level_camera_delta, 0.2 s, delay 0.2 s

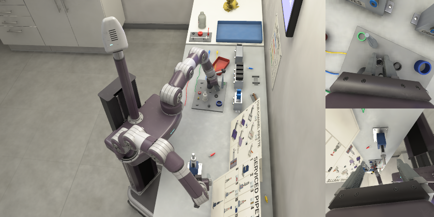R 34 1455 742, 0 66 75, -100 1 0, 94. L 233 1673 1560, 33 94 -1, 0 -1 -100, 22. Base. Camera 1707, -8 76 64, 99 10 0

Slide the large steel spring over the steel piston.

R500500500 L492441456500522500498 B500500500
